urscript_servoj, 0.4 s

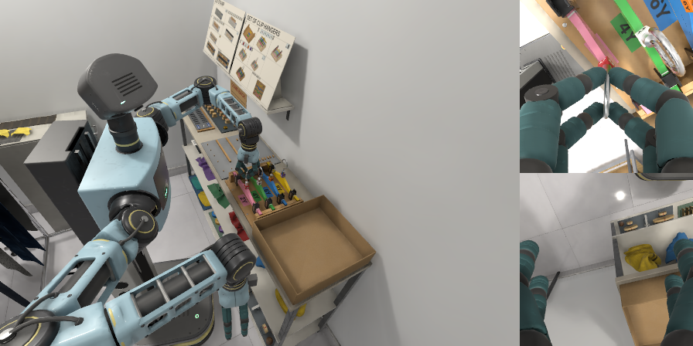R joints 47 117 -39 136 -69 85 117, 290 -375 214, 0 0 -100, 0 100 0, 112, tips 19 -66 131, 19 66 131, -19 66 131, -19 -66 131. L joints 103 45 -99 115 -82 86 46, 416 140 166, 0 1 -100, 92 -39 -1, 0, tips 19 9 130, 19 -7 131, -19 -8 130, -19 7 130. Torso joints 683. Base. Camera 260 -618 874, 20 71 -67, 98 -20 7
servoj([0.8196, 2.0453, -0.6741, 2.3812, -1.2061, 1.4771, 2.0363]) # right
rq_move(0) # right
set_thumb([0.019, -0.066, 0.131]) # right
set_index([0.019, 0.066, 0.131]) # right
set_middle([-0.019, 0.066, 0.131]) # right
set_ring([-0.019, -0.066, 0.131]) # right
servoj([1.7913, 0.7936, -1.7364, 2.0094, -1.4342, 1.5054, 0.8003]) # left
rq_move(255) # left
set_thumb([0.019, 0.009, 0.130]) # left
set_index([0.019, -0.007, 0.131]) # left
set_middle([-0.019, -0.008, 0.130]) # left
set_ring([-0.019, 0.007, 0.130]) # left
set_torso([0.683])
set_base([0.000, 0.000, 0.0000])

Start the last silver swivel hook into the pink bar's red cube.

servoj([1.7504, 0.7994, -1.6922, 2.0122, -1.4547, 1.5271, -0.2031]) # left
set_thumb([0.019, -0.001, 0.126]) # left
set_index([0.019, 0.010, 0.121]) # left
set_middle([-0.019, 0.007, 0.122]) # left
set_ring([-0.019, -0.009, 0.121]) # left
set_base([0.000, 0.000, 0.0001])
